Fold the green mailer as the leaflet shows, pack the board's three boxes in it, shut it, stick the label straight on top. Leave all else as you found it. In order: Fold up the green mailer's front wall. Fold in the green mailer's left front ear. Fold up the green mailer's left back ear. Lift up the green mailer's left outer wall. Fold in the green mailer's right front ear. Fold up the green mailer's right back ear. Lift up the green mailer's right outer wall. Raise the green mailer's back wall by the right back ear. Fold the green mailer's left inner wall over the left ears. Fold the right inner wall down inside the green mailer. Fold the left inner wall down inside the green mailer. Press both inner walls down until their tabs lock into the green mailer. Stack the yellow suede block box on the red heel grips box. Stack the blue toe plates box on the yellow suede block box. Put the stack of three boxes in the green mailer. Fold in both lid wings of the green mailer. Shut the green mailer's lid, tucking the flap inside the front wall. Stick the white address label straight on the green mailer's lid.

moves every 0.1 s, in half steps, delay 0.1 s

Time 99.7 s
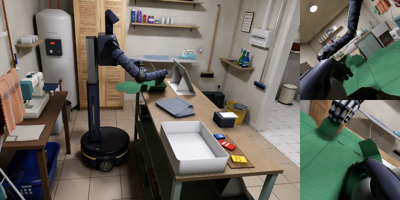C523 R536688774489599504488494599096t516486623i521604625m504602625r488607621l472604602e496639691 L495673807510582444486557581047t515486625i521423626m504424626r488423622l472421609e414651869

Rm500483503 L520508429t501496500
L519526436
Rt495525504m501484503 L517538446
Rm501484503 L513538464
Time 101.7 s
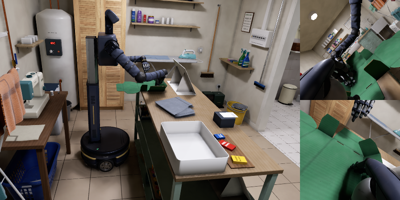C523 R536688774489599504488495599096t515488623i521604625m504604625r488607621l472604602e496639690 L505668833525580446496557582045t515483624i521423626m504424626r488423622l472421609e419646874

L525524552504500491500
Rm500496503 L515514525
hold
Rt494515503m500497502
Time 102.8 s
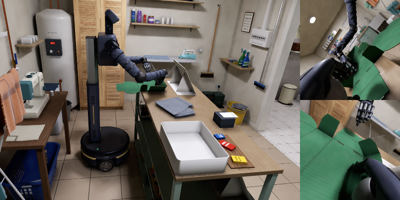C523 R536688773489599504488495599096t515489623i521604625m504604626r488607621l472604602e496639690 L509673845531579448500555584045t515483624i521423626m504424626r488423622l472421609e423645875

Rt494513502m500501501
hold
Rt495512502m500502501 L507516504
L507532504
L507542504
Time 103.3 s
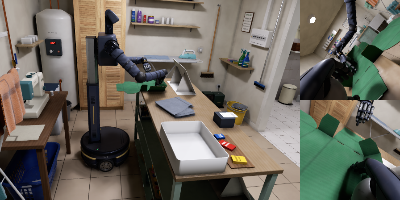C523 R536688773489599503488495599096t514488623i521604625m504604625r488607621l472604602e496639690 L509674845531579448500555583045t515483624i521423626m504424626r488423622l472421609e423645874

Rm501503502 L507546505e507504495
L508546502
Rt495512502 L509544496
Rm500504501 L510534490
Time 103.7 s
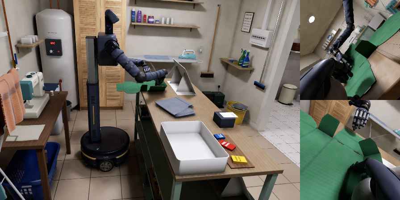C523 R536688773489599503488495599096t515489623i521604625m504604625r488607621l472604602e496639690 L509683845531579448500555583045t515483624i521423626m504424626r488423622l472421609e424647873

Rt495511502 L511518486
Rm500505501 L512514482
L512512482t502504501
Rt496510502m501505501 L509508485
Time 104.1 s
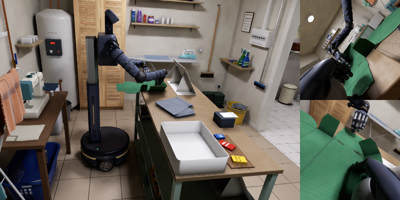C523 R536688773489599503488495599096t514489623i521604625m504605625r488607621l472604602e496639690 L510685842532579448500555584043t514481624i521423626m504424626r488423622l472421609e425648871

L508502489498502502500t502503501
Rm501506500 L510494492
Rt497510502 L509486494t503499501
Rm501507500 L510474492
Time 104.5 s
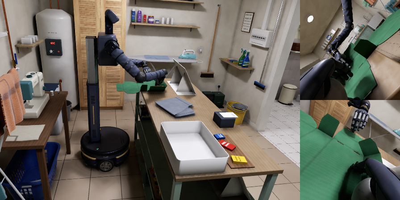C523 R536688773489599503488495599096t515488623i521604625m504604625r488607621l472604602e496639690 L510683841531580448500554584050t515489625i521423626m504424626r488423622l472421609e424648871

L509466485t501494500
Rt496509502m500508501 L510464480t501491500
L511468474t501488499
L514474468t501485499
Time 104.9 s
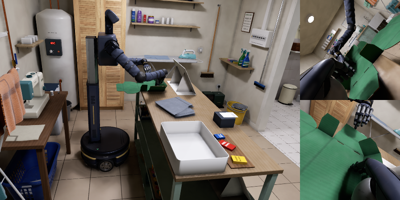C523 R536688773489599503488496599096t515488623i521604625m504604625r488607621l472604602e496639690 L510675838532580448500554584055t515493625i521423626m504424626r488423622l472421609e423647872

Rm500509501 L515480466t501483499
R495552495495496507500m500510500 L514486462t501480498
Rt496508502 L516494460t501478498
L511502488492502509500t501478498
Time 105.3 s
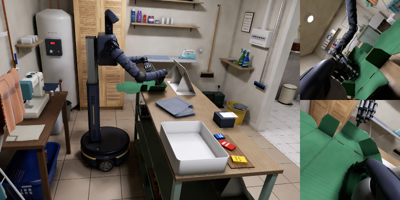C523 R536688773489599504488495599096t515488623i521604625m504604626r488607621l472604602e496639690 L511669833532580450500553585051t514489624i521423626m504424626r488423622l472421609e423647873

Rt497508501m500510499 L502508533489502522500t503485498e511486514
L495522564490500533500t503496500
L496546573491500537500t500508502
Rt497508502m499504501 L499548549494500529500t499512502
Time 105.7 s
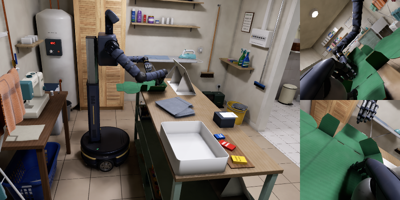C523 R536688773489599502488496599096t515488623i521604625m505611625r488607621l472604602e497639691 L509671840518582445491557582033t516471623i521423626m504424626r488423622l472421609e426645875

Rm500503501 L504526521
Rt497507501m499502501
Rm499501501 Lt500502500
L508504502
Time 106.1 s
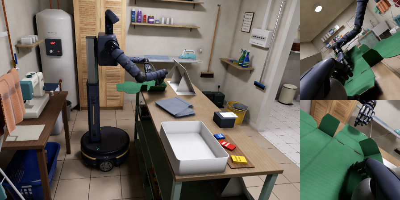C523 R536688774489599503488496599096t515488623i521604625m504610625r488607621l472604602e497639691 L508676845511582444486557581044t515482624i521423626m504424626r488423622l472421609e429644875

Rt497507501m499500501
Rt497506501m499499501
Rm499498501
Rt497505500m499497501
R495550493m499497502
Rm499496502
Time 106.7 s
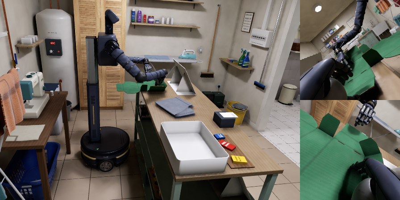C523 R536688774489599502487496599096t515487622i521604625m504610624r488607621l472604602e497639691 L508676845511582444486557581044t515483624i521423626m504424626r488423622l472421609e429644875

Rt495506501
Rt497507502m499495503
Rm499494503
hold
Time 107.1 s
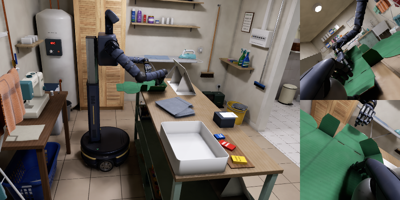C523 R536688774489599503487496599096t515485622i521604625m504609624r488607621l472604602e497639691 L508676845511582444486557581044t515483624i521423626m504424626r488423622l472421609e429644875

Rt497508501m499494503
Rt497507501
Rt497507501m500494503
Rt497507501m500493503
Rm500492503
Rt498507501
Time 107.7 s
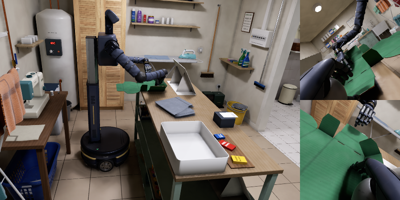C523 R536688774489599503487496599096t515486622i521604625m504609625r488607621l472604602e496639691 L508676845511582444486557581044t515483624i521423626m504424626r488423622l472421609e429644875

Rm499491503
Rm499490503
hold
Rm499489503 L508508502
L506524501
Rm499488503 L504540503
L504546503
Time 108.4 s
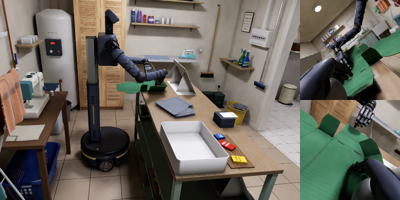C523 R536688774489599503487496599096t515486621i521604625m504609625r488607621l472604602e497639691 L508678845511582444486557581044t515483624i521423626m504424626r488423622l472421609e429644875

Rm499487503 L504542501
L506528491
L511512478
Rm500486504 L514506458496500501500t500502500
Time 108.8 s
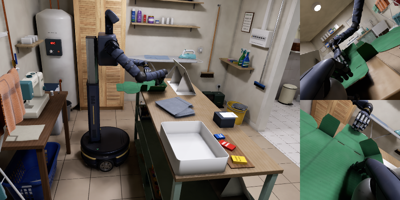C523 R536688774489599503487496599096t515485621i521604625m504609625r488607621l472604602e496639691 L508684844511582444486557581043t515481624i521423626m504424626r488423622l472421609e430646872

L517504442490500500500
L519502434488500500500
Rm500485503 L519502432488500498500t500503501
L518504440490500498500
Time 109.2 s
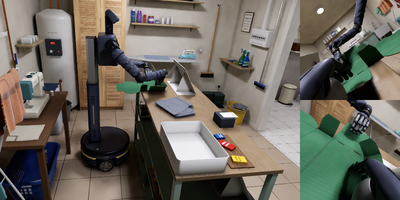C523 R536688774489599503487495599096t515485621i521604625m504608625r488607621l472604602e496639691 L510684831511578439486562577044t515483624i521423626m504424626r488423622l472421609e430649868

L516506452492500500500e503512484
Rm499484503 L512506460496500501500t500501500
L513500466500500502500
L511488474508500502500
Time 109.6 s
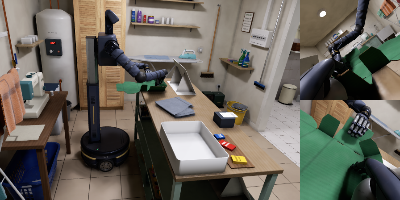C523 R536688774489599503487495599096t515485621i521604625m504608625r488607621l472604602e496639691 L511683822512576436487565575046t515484625i521423626m504424626r488423622l472421609e431652865

L512476478514500503500t500499500
Rm499484503 L511468478520500504500t500497500
Rm499483503 L511466474524500505500t500496500
L514470468527500507500t500495500
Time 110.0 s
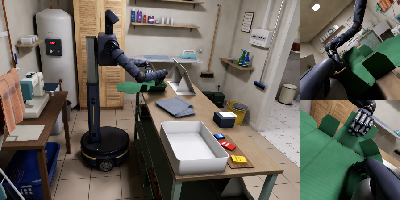C523 R536688774489599503487495599096t515485621i521604625m504608625r488607621l472604602e496639691 L512678817510583445486556582048t515487625i521423626m504424626r488423622l472421609e431651866

L516474462527500507500
L516482462524498505500t500494500
Rm500482502 L515490466520498504500t500494499
Rt497509502 L512496478512500502500t500493499
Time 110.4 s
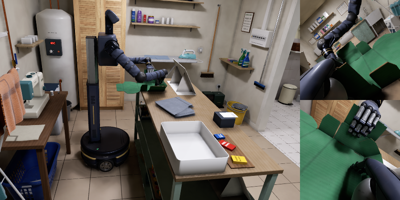C523 R536688774489599503487495599096t515485621i521604625m504608625r488607621l472604602e496639691 L514673809507592462483538591048t515486625i521423626m504424626r488423622l472421609e435648869

L509500496
L502500521492500498500t500493499
L497492546482500497500t500493499
Rm499482503 L490472571482500498500
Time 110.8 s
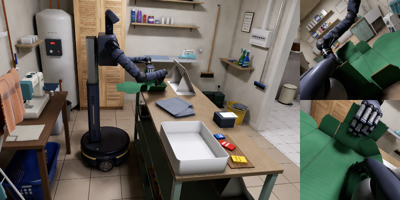C523 R536688774489599503487495599096t515484621i521604625m504607625r488607621l472604602e496639691 L513672811508592462484539591044t515482624i521423626m504424626r488423622l472421609e436647869

L483450584486500499500
L474430582494500497500
Rm500482503 L466426557507500495500t500501501
L456452483525498487500t500503501
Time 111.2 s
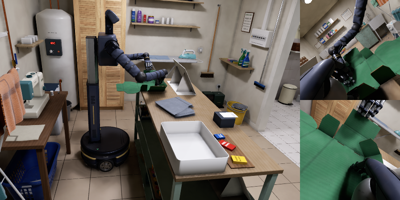C523 R536688774489599503487495599096t515484621i521604625m504607625r488607621l472604602e496639691 L508659827511589455485546588041t515479624i521423626m504424626r488423622l472421609e428643876

L451488415537496479500t500504501
L453514389539496477500
Rm500482504 L464530403531498479500
Rm500481504 L482542446516498489500
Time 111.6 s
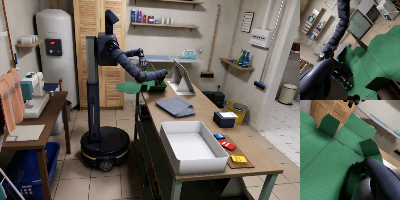C523 R536688774489599503487495599096t515484621i521604625m504607625r488607621l472604602e496639691 L497656812526595480488524596044t515483625i521423626m504424626r488423622l472421609e420639881

Rt498509502 L499546484
L506532499
hold
hold
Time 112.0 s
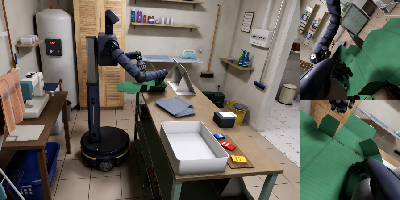C523 R536688774489599504487495599096t515484621i521604625m504607625r488607621l472604602e496639691 L495663808529594484488520597044t515483625i521423626m504424626r488423622l472421609e417642879

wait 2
Rm500480502
L510500502
Rt497509501
Rt497509501 L508502500
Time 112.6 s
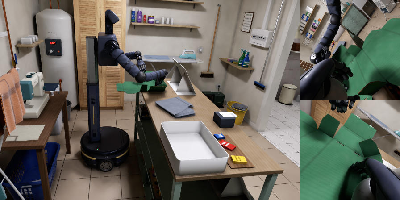C523 R536688774489599504487495599096t515484621i521604625m504607625r488607621l472604602e496639691 L495663808529594484488520597044t515483625i521423626m504424626r488423622l472421609e417642879

Rt497509502
hold
Rt497510502
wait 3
Rt498511503
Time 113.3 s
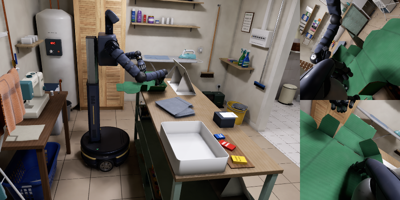C523 R536688775489599504487495599096t515483621i521604625m504606625r488607621l472604602e496639691 L495663808529594484488520597044t515483625i521423626m504424626r488423622l472421609e417642879

hold
hold
hold
Rt497511502
hold
Rt497510502
Rm499480503
hold
hold
hold
Rm500480503
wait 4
Rt497509501
hold
Rt497509502m500479503
hold
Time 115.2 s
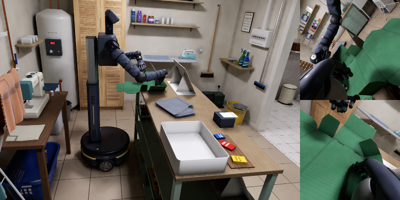C523 R536688774489599504487495599096t515484621i521604625m504607625r488607621l472604602e496639691 L495663808529594484488520597044t515483625i521423626m504424626r488423622l472421609e417642879

Rt498510502
hold
Rt498511503
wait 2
Rt498512503
Rt497511503 L508506502t500494500i500506500m500506500r500505500l500504500
Rt497511502 L508510502
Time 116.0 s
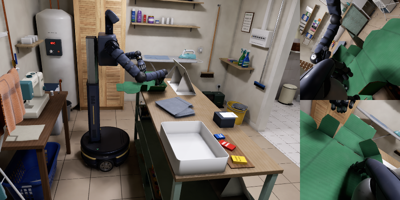C523 R536688775489599504487495599096t515484621i521604625m504606625r488607621l472604602e496639691 L495663808529594484488520597044t515483625i521424626m504424626r488423622l472421609e417642879

L508516502t500494500i500507500m500506500r500505500l500504500
Rt497510502 L506522501t500494500i500507500m500506500r500505500l500504500
L506528501t500495500i500507500m500506500r500505500l500504500
L508530502t500494499i500507499m500506499r500505500l500505500
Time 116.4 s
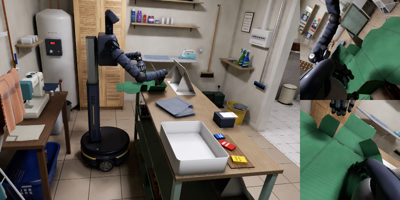C523 R536688774489599504487495599096t515484621i521604625m504607625r488607621l472604602e496639691 L495666808529594484488520597027t515475625i521433626m504433626r488430622l472427609e416642879

L508528502t500494499i500507499m500506499r500505500l500505500
L508526500t500495500i500506500m500505500r500505500l500505500
L508524500i500504500m500504500r500505500l500505500
L508524502t500496500i500505500m500505500r500505500l500506500
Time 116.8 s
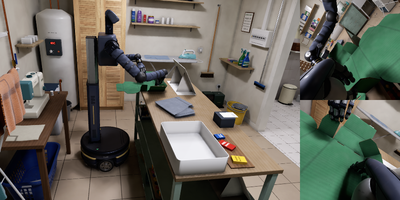C523 R536688774489599504487495599096t515484621i521604625m504607625r488607621l472604602e496639691 L495672808529594484488520597013t515469624i521441625m504440625r488437622l472433609e415643878

Rt497509502 L508522502t500495500i500505500m500505500r500505500l500506500
L508518500t500495500i500505500m500505500r500505500l500506500
Rt497509501 L507514497t500495500i500505500m500505500r500505500l500506500
L507508493t500495500m500505500r500505500l500506500
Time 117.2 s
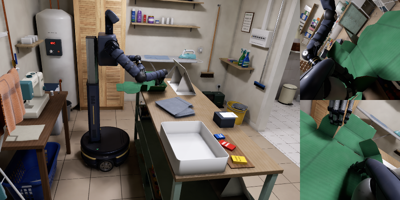C523 R536688774489599504487495599096t515484621i521604625m504607625r488607621l472604602e496639691 L495675808529594484488520597002t515464625i521447626m504446625r488443622l472441610e414644877

Rt497509502 L508504489t500496499i499503499m500500499r500508500l501508500
L511504488t501489496i499506497m500501499
Rt497510502 L510504490t502482492i499510495m500503497
Lt502481492i499511495m500505497r501504498
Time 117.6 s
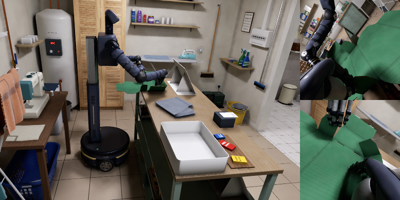C523 R536688775489599504487494599096t515483621i521604625m504606625r488607621l472604602e496639691 L495675806529594484488520597000t515461624i521448626m504447625r487450622l473449610e415645876

Li499512495m500506497l500502500
Rt498511502 Lt502482493
L506502499r500502499
hold
hold
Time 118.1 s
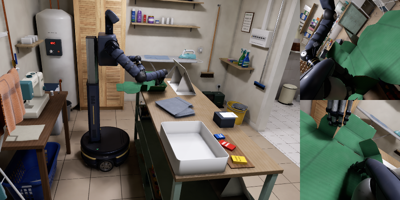C523 R536688774489599504487495599096t516484621i521604625m504607625r488607621l472604602e496639691 L495676805529594484488520597000t515460624i521448625m504447625r488451622l473451610e415646875

hold
Rt497511502m499478502
Rt497511503 L504502499
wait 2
Rt498513503
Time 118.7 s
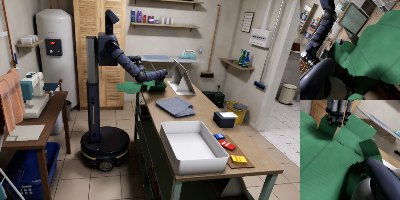C523 R536688775489599504487494599096t516483621i521604625m504606625r488607621l472604602e496639691 L495676805529594484488520597000t515460624i521448625m504447625r487451622l473451610e415646875

Rt498512503
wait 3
Rt497511502m500480502
Rm500480503
L510500500500500502500
Rt497510502 L516498501499500506500
L528496503498500510500
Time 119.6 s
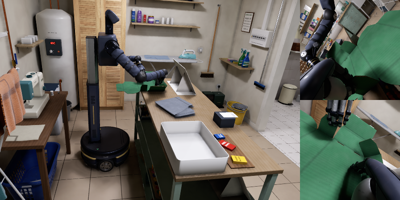C523 R536688774489599504487495599096t516484621i521604625m504607625r488607621l472604602e496639691 L496675805528595484488520597000t515460624i521448625m504447625r487451622l473451610e415646875

L538496505498500512500
L545498509497500514500
Rt497509502 L551502510497500516500
L555508511497498518500
